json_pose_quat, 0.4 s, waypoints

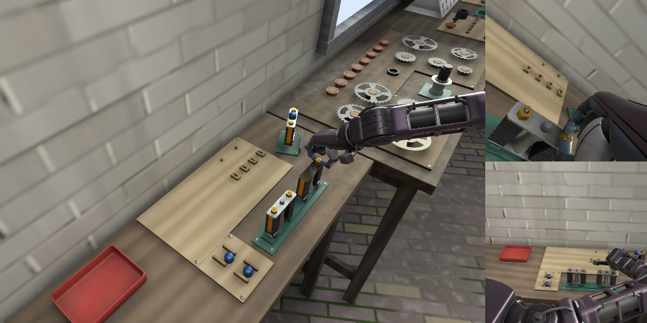R 579 -273 956, 5 0 -100, 100 1 5, 2, tips 13 28 91, 15 50 92, 6 37 53, -8 35 48, -18 35 43. Base. Camera 263 254 1536, 53 -47 -70, -66 -75 1
{"arm": {"position": [0.579, -0.273, 0.956], "rotation": [0.019, 0.704, 0.710, 0.019], "gripper": 0.002, "thumb": [0.013, 0.028, 0.091], "index": [0.015, 0.050, 0.092], "middle": [0.006, 0.037, 0.053], "ring": [-0.008, 0.035, 0.048], "little": [-0.018, 0.035, 0.043]}, "base": [0.000, 0.000, 0.000]}

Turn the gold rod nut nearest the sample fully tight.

{"arm": {"position": [0.579, -0.274, 0.957], "rotation": [0.026, 0.802, 0.596, 0.016], "gripper": 0.000, "thumb": [0.017, 0.046, 0.080], "index": [0.018, 0.033, 0.080], "little": [-0.018, 0.034, 0.044]}}
